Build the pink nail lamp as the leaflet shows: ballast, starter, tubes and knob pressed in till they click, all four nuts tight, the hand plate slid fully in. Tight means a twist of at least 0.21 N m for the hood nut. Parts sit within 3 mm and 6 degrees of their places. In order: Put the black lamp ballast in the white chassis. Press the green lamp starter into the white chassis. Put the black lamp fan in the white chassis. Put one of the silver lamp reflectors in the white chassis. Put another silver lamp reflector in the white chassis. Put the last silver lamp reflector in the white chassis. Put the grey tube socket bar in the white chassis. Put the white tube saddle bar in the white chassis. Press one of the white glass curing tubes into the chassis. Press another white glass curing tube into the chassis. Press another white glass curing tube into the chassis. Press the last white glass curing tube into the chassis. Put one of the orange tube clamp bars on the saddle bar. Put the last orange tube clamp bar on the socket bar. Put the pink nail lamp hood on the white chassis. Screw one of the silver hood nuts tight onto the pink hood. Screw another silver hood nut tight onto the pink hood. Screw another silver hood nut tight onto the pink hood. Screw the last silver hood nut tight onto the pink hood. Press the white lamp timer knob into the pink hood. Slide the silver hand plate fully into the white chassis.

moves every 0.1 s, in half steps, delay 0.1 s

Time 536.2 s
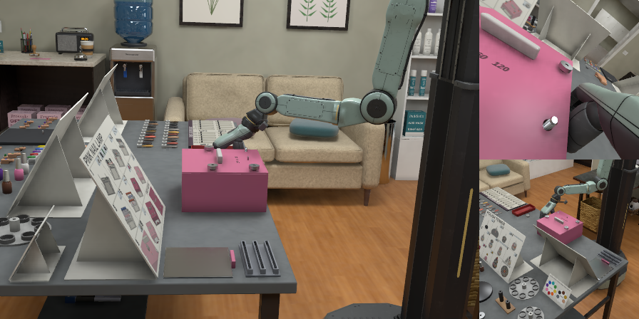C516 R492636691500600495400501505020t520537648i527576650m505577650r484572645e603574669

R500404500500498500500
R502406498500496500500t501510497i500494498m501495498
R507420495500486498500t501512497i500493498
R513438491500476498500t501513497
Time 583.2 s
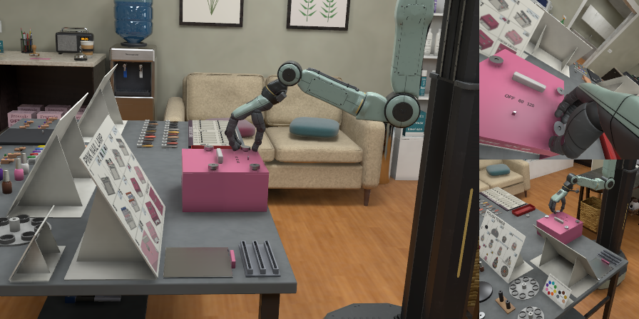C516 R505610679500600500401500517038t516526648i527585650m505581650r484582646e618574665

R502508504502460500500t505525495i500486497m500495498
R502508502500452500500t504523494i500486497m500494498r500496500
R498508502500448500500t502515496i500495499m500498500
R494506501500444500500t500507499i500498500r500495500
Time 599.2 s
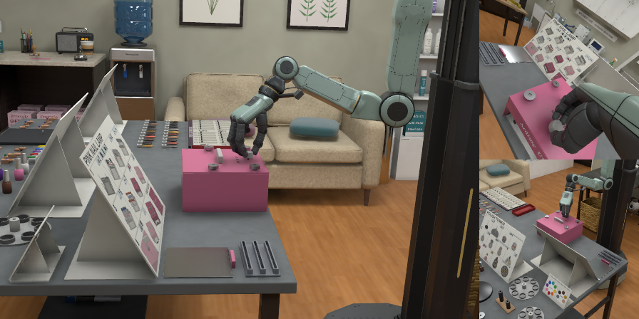C516 R508608655500600499410500456019t516536648i531574649m508576650r487552567e614574665

R500502500500522500500t506519495m499489496
R500502502t508519495
Ri498494498
R500504502502502500500
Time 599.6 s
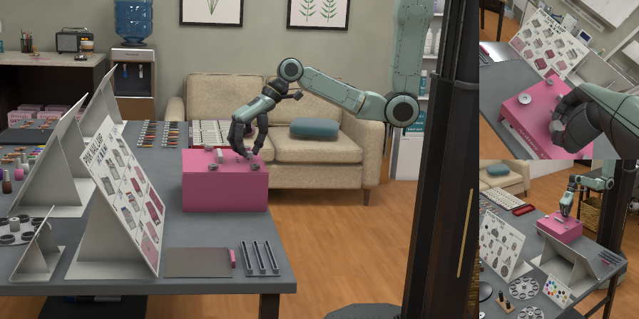C516 R508608655500600499405500468018t515537648i531573649m508576650r487552567e617574665

hold
R500502502t510518495m499489495
Rt507514497i499495499m499491497
Rt502505499i500498500m500497499
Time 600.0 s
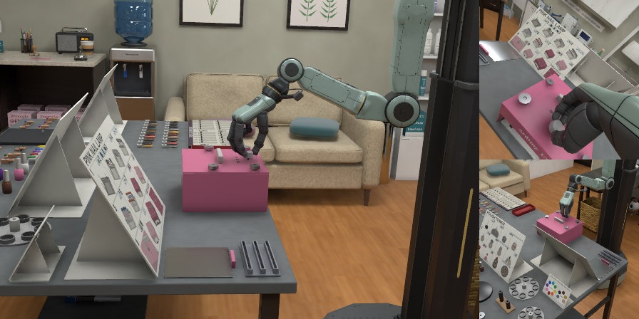C516 R508608655500600500405500468019t516537648i531573649m508576650r487552567e618574665

Rt499500500i500501500m500501500
Rt500499500
Ri499501500m500501500
Rt501499500i500501500
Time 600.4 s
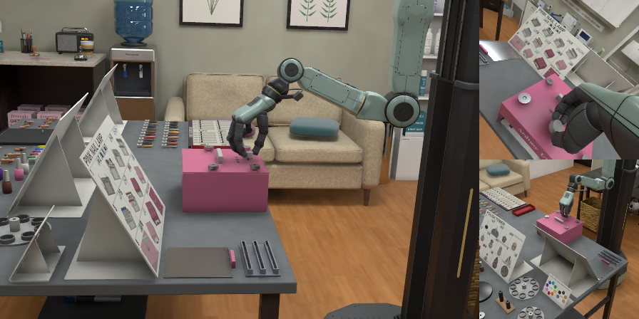C516 R508608655500600500405500469022t515535648i531575649m508577650r487552567e618574665

Rt501498500i500503500m500503500
Rt500497500i500504500m500503500
hold
Rt502498500r500498505
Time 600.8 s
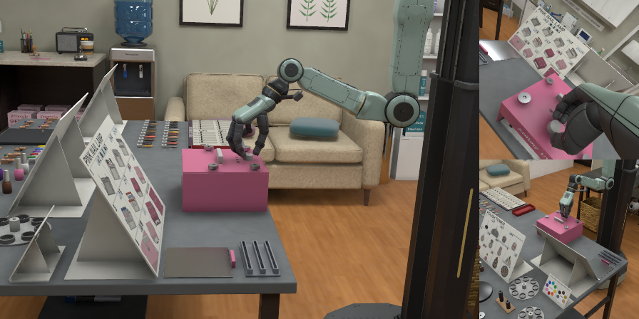C516 R508608655500600500405500469028t515532648i531578649m508580650r487552567e618574665

Rt503499500i500501500r500499506
R500506500t503500500i500501500r500499506
R500510502t503502501i500500501m500498500r500498508
Rt502505501i500497501m500495500
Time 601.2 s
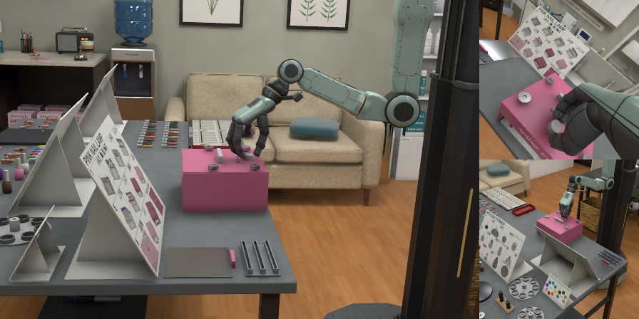C516 R508609655500600500405500469030t518531648i531580649m508581650r487550574e618574665

R500502500t501505500i500496500m500495500
Rt500506500i500494500m500495500
Rt500501500i500499500m500495500
Rt500504499i499499499m500499499
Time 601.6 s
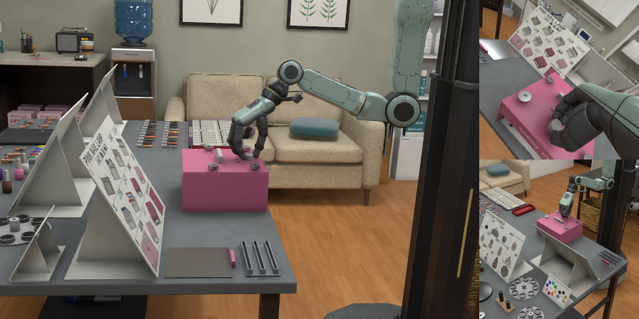C516 R508609655500600500405500469022t519535649i531577650m508576650r487548579e618574665

Rt501508497i499497498m500498498r500501498
Rt501509497i499496499m500497498r500500496
R500500500500504500500
R500500500500524500500r500500497
